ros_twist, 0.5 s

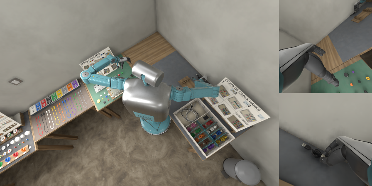R 471 -476 19, 34 5 -94, 66 -72 20, 1, tips 15 35 124, 16 60 125, 7 44 70. L 348 345 308, 0 0 -100, -83 56 0, 96, tips 15 12 123, 21 -106 124, 4 -106 125. Base. Camera -343 -213 1450, 32 26 -91, 27 -95 -17

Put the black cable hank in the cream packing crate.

right_twist: {linear: {x: -0.021, y: 0.022, z: 0.071}, angular: {x: 0.00, y: 0.00, z: 0.00}}
right_gripper: {position: 0.000}
right_thumb: {thumb_x: 0.000, thumb_y: 0.000, thumb_z: 0.000}
right_index: {index_x: 0.000, index_y: 0.000, index_z: 0.000}
right_middle: {middle_x: 0.000, middle_y: 0.000, middle_z: -0.006}
left_twist: {linear: {x: 0.000, y: 0.000, z: 0.000}, angular: {x: 0.00, y: 0.00, z: 0.00}}
left_gripper: {position: 0.096}
left_thumb: {thumb_x: 0.000, thumb_y: 0.000, thumb_z: 0.000}
left_index: {index_x: 0.000, index_y: 0.000, index_z: 0.000}
left_middle: {middle_x: 0.000, middle_y: 0.000, middle_z: 0.000}
cmd_vel: {linear: {x: 0.000, y: 0.000}, angular: {z: 0.000}}
